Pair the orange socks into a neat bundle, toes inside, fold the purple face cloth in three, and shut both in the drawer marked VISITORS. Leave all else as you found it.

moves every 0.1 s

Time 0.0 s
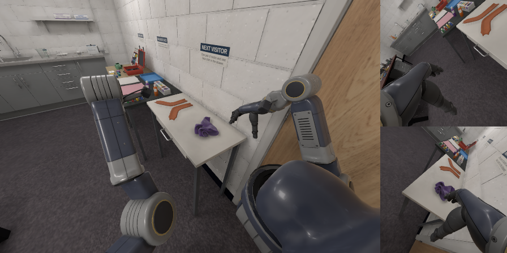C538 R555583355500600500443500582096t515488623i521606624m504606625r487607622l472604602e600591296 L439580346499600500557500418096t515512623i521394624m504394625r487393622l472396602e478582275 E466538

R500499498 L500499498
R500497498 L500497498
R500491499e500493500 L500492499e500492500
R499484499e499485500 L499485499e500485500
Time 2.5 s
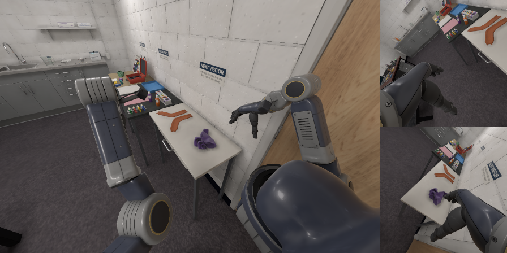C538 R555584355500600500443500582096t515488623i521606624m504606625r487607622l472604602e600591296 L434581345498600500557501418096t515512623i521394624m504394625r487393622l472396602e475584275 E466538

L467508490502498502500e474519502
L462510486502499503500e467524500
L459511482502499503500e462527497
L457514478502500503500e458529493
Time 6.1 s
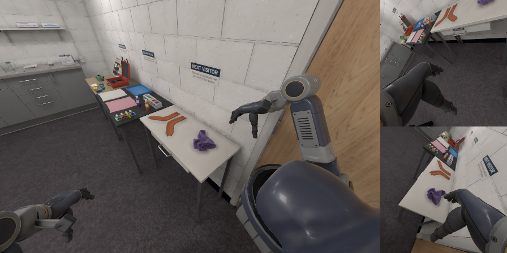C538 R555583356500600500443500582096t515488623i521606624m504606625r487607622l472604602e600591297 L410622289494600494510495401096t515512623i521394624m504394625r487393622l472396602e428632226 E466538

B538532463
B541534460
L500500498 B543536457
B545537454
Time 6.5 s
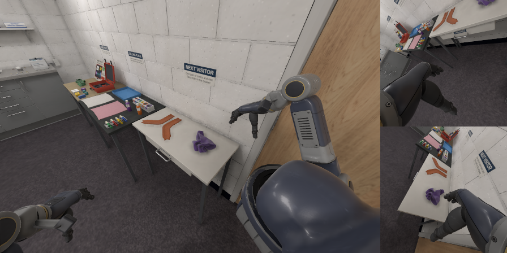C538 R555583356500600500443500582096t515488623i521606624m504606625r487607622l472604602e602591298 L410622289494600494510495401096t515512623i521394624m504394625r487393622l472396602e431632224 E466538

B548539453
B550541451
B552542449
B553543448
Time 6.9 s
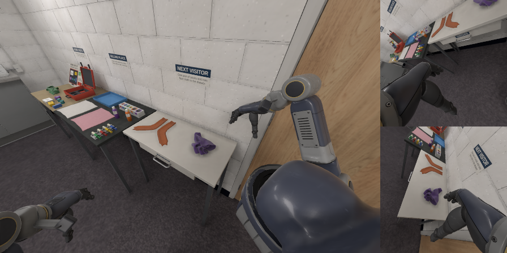C538 R556583356500600500443500582096t515488623i521606624m504606625r487607622l472604602e600591297 L411622289494600494510495401096t515512623i521394624m504394625r487393622l472396602e428632226 E466538

B554544447
B556545445
B557546444
B558546443
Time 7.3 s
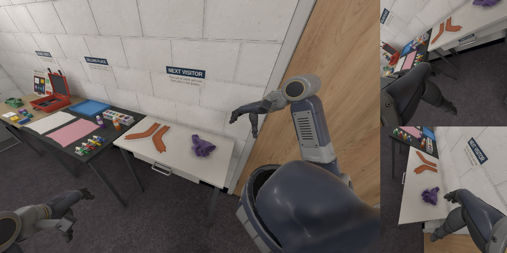C538 R556583356500600500443500582096t515488623i521606624m504606625r487607622l472604602e603591298 L411622289494600494510495401096t515512623i521394624m504394625r487393622l472396602e432632223 E466538

B558547443
B558547443
B558547443
B559547443
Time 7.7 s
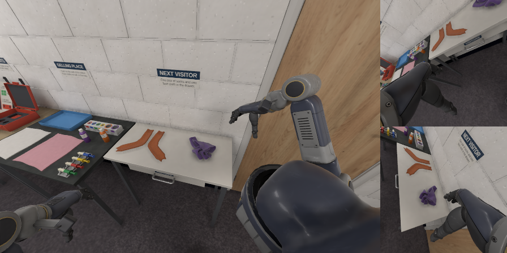C538 R556583356500600500443500582096t515488623i521606624m504606625r487607622l472604602e603591298 L411622289494600494510495401096t515512623i521394624m504394625r487393622l472396602e432632223 E466538

B559547443
B558546443
B556546444
B555545445
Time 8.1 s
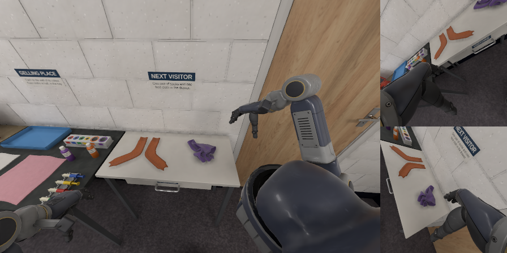C538 R556583356500600500443500582096t515488623i521606624m504606625r487607622l472604602e603591297 L411622289494600494510495401096t515512623i521394624m504394625r487393622l472396602e432632223 E466538

B555544446
B554543448
B551542450
B549541451
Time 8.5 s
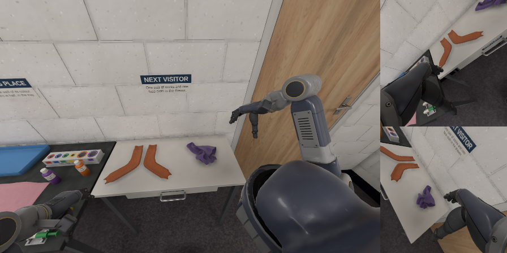C538 R556583356500600500443500582096t515488623i521606624m504606625r487607622l472604602e603591297 L411622289494600494510495401096t515512623i521394624m504394625r487393622l472396602e432632223 E466538

B548539453
B546537455
B543536457
B541534459
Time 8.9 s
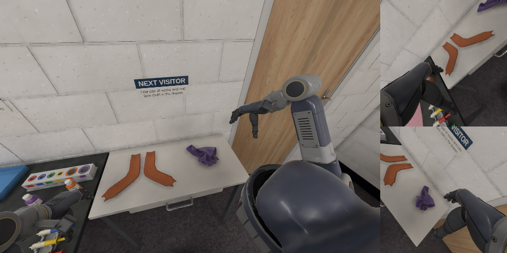C538 R556583356500600500443500582096t515488623i521606624m504606625r487607622l472604602e602591297 L411622289494600494510495401096t515512623i521394624m504394625r487393622l472396602e432632224 E466538

B538532462
B535530465
B532527468
B530525470
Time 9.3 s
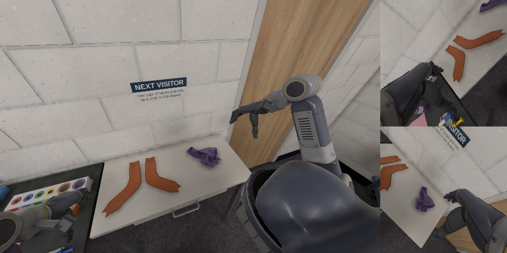C538 R556583356500600500443500582096t515488623i521606624m504606625r487607622l472604602e602591297 L411622289494600494510495401096t515512623i521394624m504394625r487393622l472396602e431632224 E466538

B527522473
B523520477
B520517480
B517515483
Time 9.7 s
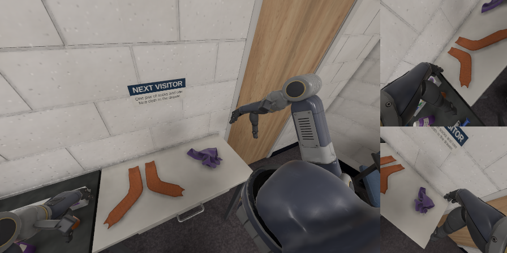C538 R556583356500600500443500582096t515488623i521606624m504606625r487607622l472604602e601591296 L411622288494600494510495401096t515512623i521394624m504394625r487393622l472396602e429632225 E466538

B513512487
B509509490
B506505493
B503502497
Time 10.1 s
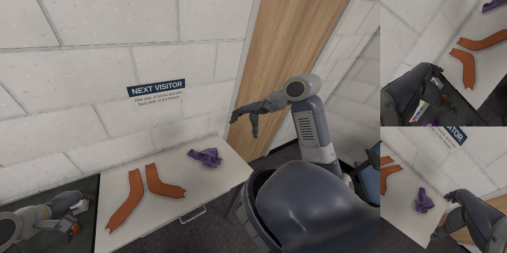C538 R556583356500600500443500582096t515488623i521606624m504606625r487607622l472604602e601591296 L411622288494600494510495401096t515512623i521394624m504394625r487393622l472396602e429632225 E466538

hold
hold
hold
hold
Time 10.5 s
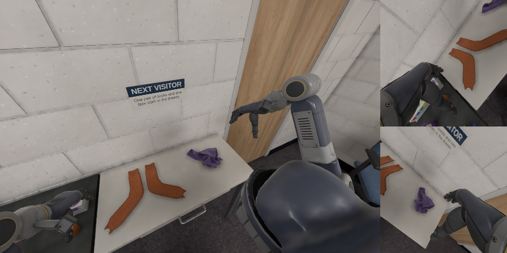C538 R556583356500600500443500582096t515488623i521606624m504606625r487607622l472604602e600591296 L411622289494600494510495401096t515512623i521394624m504394625r487393622l472396602e428632225 E466538

hold
E512506
E539519
E572536
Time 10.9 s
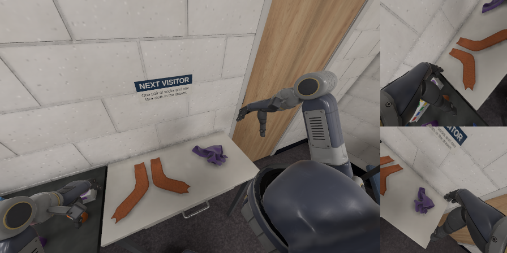C540 R567582351500600500451500587096t515488623i521606624m504606625r487607622l472604602e606590288 L416621297493600495501495400096t515512623i521394624m504394625r487393622l472396602e428631232 E471540

E598549
E607553
E596547
E567533
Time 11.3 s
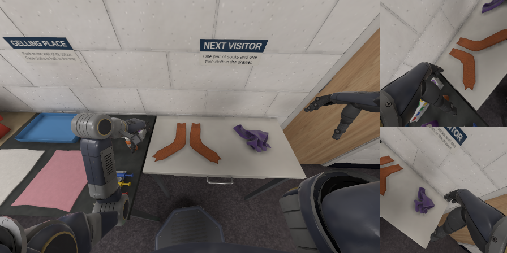C552 R611578315500600500492500600096t515488623i521606624m504606625r487607622l472604602e621586241 L452617329492600498459495409096t515512623i521394624m504394625r487393622l472396602e436627265 E495553

hold
hold
hold
hold
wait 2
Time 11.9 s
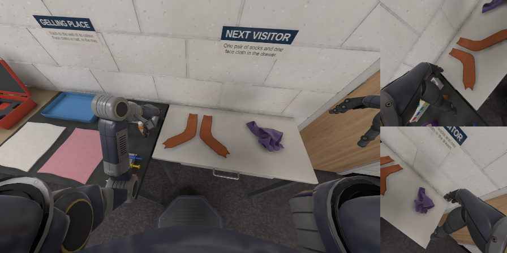C555 R618578306500600500500500600096t515488623i521606624m504606625r487607622l472604602e621585232 L460616333492600499452495412096t515512623i521394624m504394625r487393622l472396602e439626271 E500555

R478509513500494500500t500501501i500499501m500498500r500498500l500499501 L501504500500510499500t500499500i500501500m500502500r500502500l500501501
R457519527500487500500t500510501i500490501m500490500r500490500l500493504 L503508501500519499500t500490501i500510501m500510500r500510500l500507504
R448523533501485500500t500512501i500487501m500488500r500488500l500492504 L502511502499523499500t500489501i500513501m500512500r500512500l500508504
R449523533501485500500t500515501i500487500m500488500r500488500l501492504e496512527 L502511502499523498500t500485501i500514501m500512500r500512500l501508504
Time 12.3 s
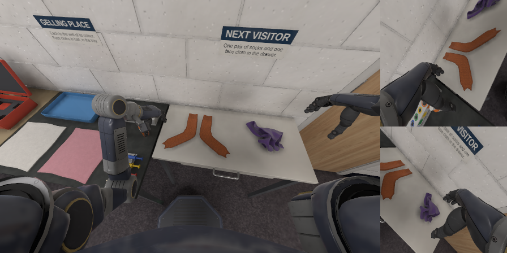C555 R604584316500600500485500599085t515496624i521596625m504598625r488598622l472599605e620590240 L462619334492600500433495426086t515504624i521404625m504402625r488402622l472401605e438626271 E500555

R449522532501485500500t500513500i500488500m500488500r500488500l501491504e496509528 L503510501499523498500t500487500i500512500m500512500r500512500l501509504
R450522530501485501500t500513500i500488500m500488500r500488500l500492503e494509531 L503509501500523498500t500488500i500511500m500512500r500512500l500508503
R450522531501485501500t500512500i500488500m500488500r500488500l500490502e492509533 L503509501500523498500t500488500i500511500m500512500r500512500l500510502
R450523532501485500500t500512500i500488500m500488500r500488500l500487500e491507534 L503510501499522499500t500488500i500512500m500512500r500512500l500513500
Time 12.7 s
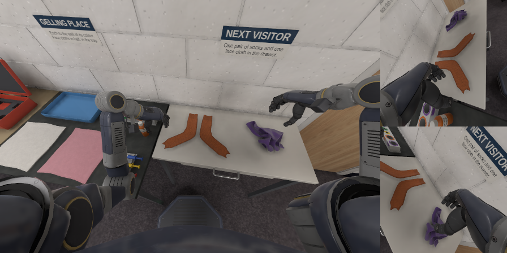C555 R585593328499600500465500594058t515510624i521583625m504585625r488585622l472589609e618593253 L463623334495600501414496450059t515490624i521417626m504415625r488415622l472411609e437625272 E500555

R450523532501485500500t500510500i500488500m500488500r500488500l500489500 L503510502499522499500t500490500i500512500m500512500r500512500l500511500
R450523532501485501500t500509500i500495500m500493500r500495500l500490500 L503510502500523498500t500491500i500506500m500507500r500505500l500510500
R450522532501485501500t500502500i500496500m500495500r500495500l500495500 L503510501500523498500t500498500i500504500m500505500r500505500l500505500
R450522532501485500500t500502500m500497500r500497500l500496500 L504509501499523498500t500497500i500502500m500503500r500503500l500504500e487491511
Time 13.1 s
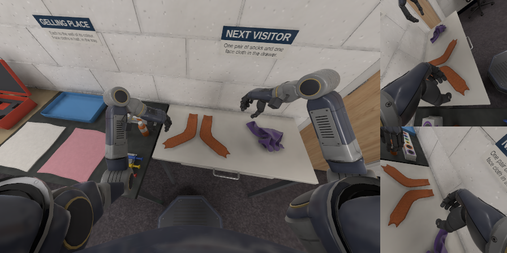C555 R560605344498600500443499582034t515523624i521571625m504572625r488573622l472574609e612596269 L465629336497600501401498486034t515478625i521429626m504428625r488427622l472426609e435623276 E500555

R451522532502485500500t500502499i500497499l500498500 L504509501499523499500t500498499i500503499m500501499l500502500e481489513
R451523532502485500500t501512498i500493499m500496499 L503510502500522499500t501488497i500507498m500503499e480488513
R451523532501485501500t500503500i500498500m500499500 L503510502500522498500t500498500i500502500m500501500e481486514
R452523531501485501500t501508498i500496499m500497499 L503510502499522498500t500493499i500504500m500503500e482484516
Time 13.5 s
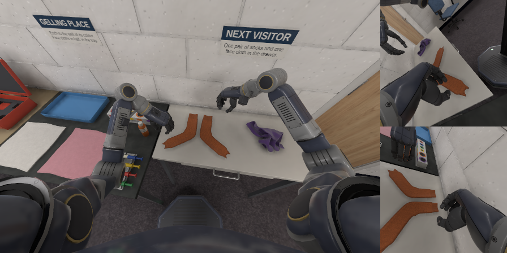C555 R539615358498600500425499566022t516530623i521565625m504568625r488570622l472572609e602595286 L468633337499600500402499521023t516471623i521435624m504431625r488430622l472428609e427618281 E500555

R455526530501486501500t499495501i500504501m500501501 L504512501499521499500t499505502i500496501m500499501e484483516
R458529528502487501500m500501500 L503514501499520499500e486483515
R463533525502489500500i500504501 L503516501500517498500e489485513
R466536522501490500500m500501500 L503517500500515498500t500502500e492487511
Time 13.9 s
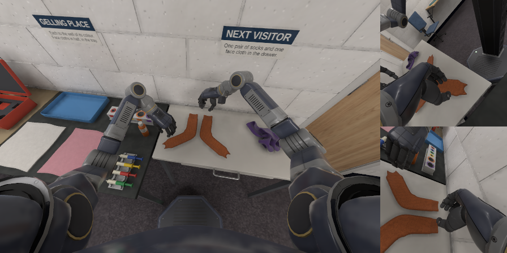C555 R520628370498600500414498550028t515526624i521569626m504569625r488570622l472572609e589594298 L469639337501600499413502549029t515475625i521431625m504430626r488430622l472428609e421611287 E500555

R469537521501490501500t500499500 L503518500500515499500e496488512
R470538521501491501500 L503519501500514499500e502490512
R471538521501491501500 L503519501500514499500e506493511
R472535520502492501500 L503518500500513499500
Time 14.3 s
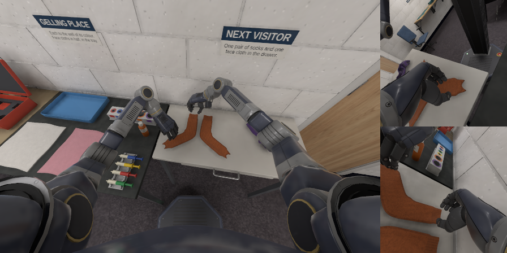C555 R506645380497600500407498537030t515525624i521569626m504569625r488570622l472572609e572594306 L470648338503600498426503567030t515476624i521431625m504430626r488430622l472428609e421608292 E500555

R483522512502495500500 L501511499500508500500
R495507504501498500500 L500503499500503500500
hold
hold
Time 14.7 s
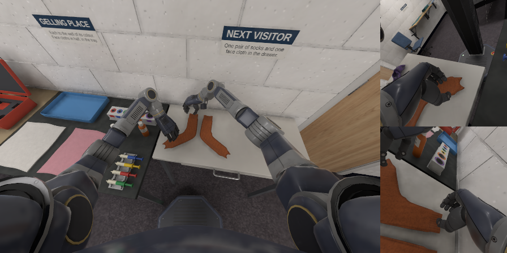C555 R502651383497600501405497532030t515525624i521569626m504569625r488570622l472572609e564593309 L471651338503600498431504573030t515476624i521431625m504430626r488430622l472428609e422607293 E500555

hold
hold
R500499498
hold
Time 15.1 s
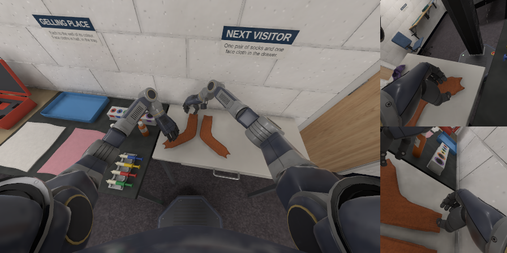C555 R502651383497600501405497532030t515525624i521569626m504569625r488570622l472572609e564593309 L471651338503600498431504572030t515476624i521431625m504430626r488430622l472428609e422607293 E500555

hold
R501499498
hold
hold
R500503499 L500503499
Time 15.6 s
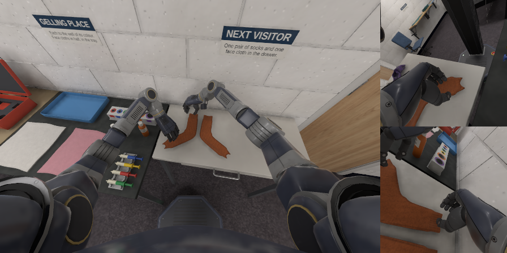C555 R502651383497600501405497532030t515525624i521569626m504569625r488570622l472572609e564593309 L471651338503600498431504572030t515476624i521431625m504430626r488430622l472428609e422607293 E500555

R500511499500501500500 L499511498
R499518499 L498517497500499501500
R499520499501501500500 L498519497
R499516499501501500500 L498516498500499500500
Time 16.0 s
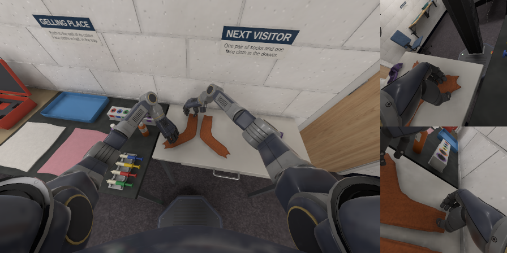C555 R501658383497600501406497533030t515525624i521569626m504569625r488570622l472572609e561595308 L470658338502600497430503572030t515476624i521431625m504430626r488430622l472428609e423608292 E500555

R500509499500501500500
R501504499 L500499499
R501504498 L500498499
L500501499
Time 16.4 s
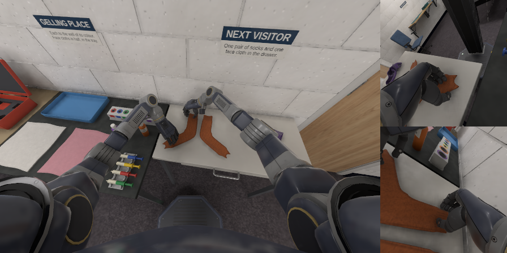C555 R501660384497600501406497534029t515525624i521569626m504569625r488570622l472572609e560595308 L470659338502600497430504571030t515476624i521431625m504430626r488430622l472428609e423609292 E500555

R500503498 L500503500
L500503500
Rt500499501 L500503500
L500503499
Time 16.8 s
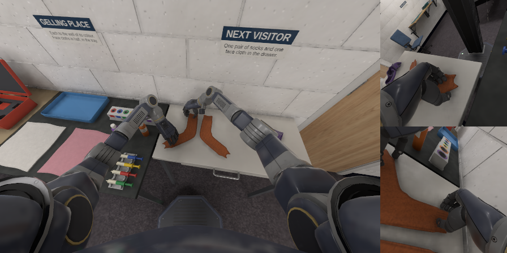C555 R501660384497600501406497534030t515524624i521569626m504569625r488570622l472572609e559595309 L470660338502600497430504571030t515475624i521431625m504430626r488430622l472428609e423609292 E500555

hold
Lm500501500
hold
Rt500506500i500494500m500495500r500495500l500495500 Lt500496500i500505500m500506500r500505500l500505500
hold
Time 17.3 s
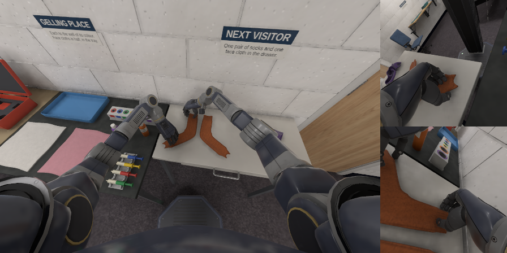C555 R501660384497600501406497534026t515526625i521566626m504567625r488568622l472570610e559595309 L470660338502600498430503571027t515475624i521433625m504434625r488432622l472430609e423609292 E500555

Rt500506500i500494500m500495500r500495500l500495500 Li500505500m500505500r500505500l500505500
Rt500506500i500494500m500495500r500495500l500494500 Lt500495500i500505500m500505500r500505500l500506500
Rt500505500i500494500m500495500r500495500l500494500 Lt500495500i500505500m500505500r500505500l500506500
Rt500506500i500494500m500495500r500495500l500494500 Lt500494500i500505500m500505500r500505500l500506500
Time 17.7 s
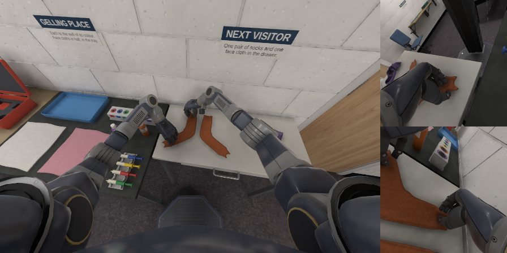C555 R501660384497600501406497534013t515532625i521559626m504561625r488561622l472562610e559595309 L470660338502600498430503571019t515473625i521439625m504440625r488439622l472438610e423609292 E500555

Rt500506500i500494500m500495500r500494500l500494500 Lt500493500i500505500m500505500r500505500l500506500
Rt500506500i500494500m500495500r500495500l500494500 Lt500493500i500505500m500505500r500505500l500506500
Rt500506500i500493500m500495500r500494500l500494500 L501502498t500492499i500506500m500505500r500505500l500506500
Rt501506500i500493499m500494500r500494500l500494500 Lt500491499i500506500m500505500r500505500l501506500
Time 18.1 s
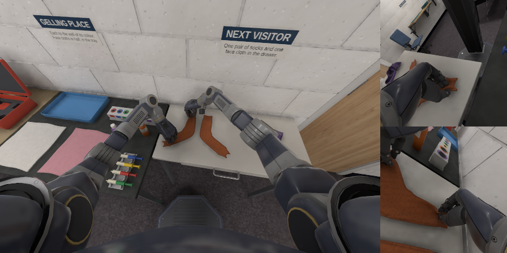C555 R501660384497600501406497534001t514538625i521553626m504555626r488555622l472555610e559595309 L470660338502600498430503571006t515467625i521446626m504446625r488445622l472445610e423609292 E500555

R501503498t501507500i500493499m500494500r500494500l501494500 Lt500492499i500506500m500505500r500505500l501506500
Rt501502499m500494499r500494500l501495500 L500502499t500494500i500506499m500505500r500506500l500505500
Rt501505499i499496499m500498499 Lt500494500i500505499m500505500r500506500
R501503498t502516494i498490496m500496497 Lt500496499i500503499m500502500
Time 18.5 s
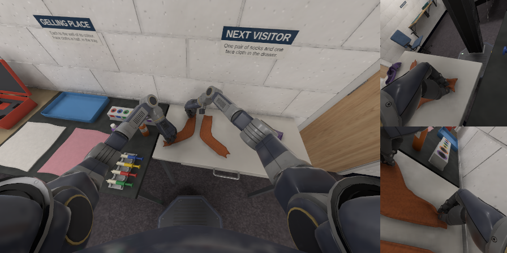C555 R501660384497600501406497534000t514538626i521552626m504551626r487548622l473549610e559595309 L470660338503600497430504571000t515463626i521449626m504450626r487451622l472451610e423609292 E500555

Rt503527489i498485494m501494496 Lt501486495i499509497m500504498
Rt505535483i498480491m501491495 Lt502475490i498515494m501507496
Lt504466484i498519491m501509495
R500503498 Li498519491
Rt505533484r500499500
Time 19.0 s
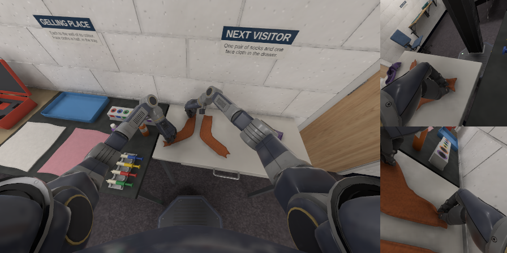C555 R501660384497600501406497534000t514540625i521552626m504551625r487548622l473549610e560595308 L470660338502600498430503571000t515462625i521449626m505451625r488453622l472451610e423609292 E500555

hold
hold
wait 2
R503494498500499500500 L506485498500493500500
R505485497500497500500 L512468497500487500500
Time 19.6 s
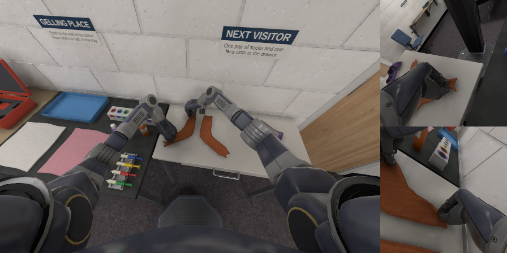C555 R501660384497600501406497534000t514540625i521552626m504551625r487547622l473549610e560595308 L470660338502600498429503571000t515462625i522450626m505451625r488453622l472451610e423610291 E500555

R507478497500497501500 L516460496500485500500
R509478496500497501500 L519461494500485500500
R510480496500497500500 L525465494500486500500
R511483497500497500500 L529469495500486500500
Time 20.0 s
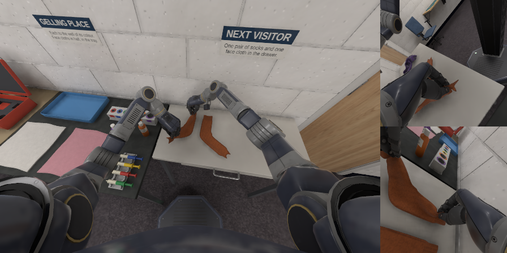C555 R505651382497600501404496529000t514540625i521552626m504551625r487547622l473549610e565594308 L479642336503600499414503551000t515462625i522450626m505451625r488453622l472451610e423611289 E500555

R513486497500497500500 L532473495499486500500
R514488496500497500500 L535477494499485500500e508500505
R515491496500497500500 L538482493500484500500e509501504
R515493495500497500500 L539486492501484500500
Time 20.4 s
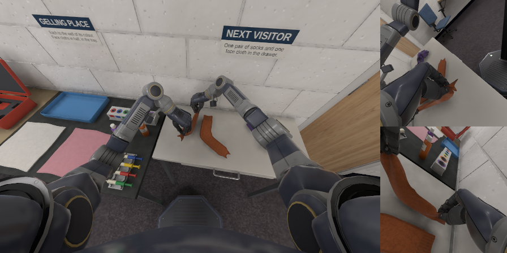C555 R511645381497600501403496525000t514540625i521552626m504551625r487547622l473549610e570593307 L494631334503600499405503530000t515462625i522450626m505451625r488453622l472451610e427611290 E500555

R514497495500497500500 L539494492500484500500
R515502495500496500500 L538502493500483499500
R514507496499496500500 L536512494500483499500
R513511497499497500500 L534520494500482500500
